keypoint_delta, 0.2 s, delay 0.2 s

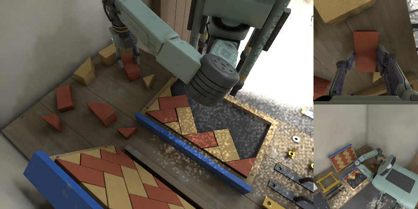R -116 536 549, 0 100 0, 90 0 43, 50. Base. Camera 1454, -1 84 54, 100 1 0

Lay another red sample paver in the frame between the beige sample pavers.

R500489500508501504492501496 B500500500
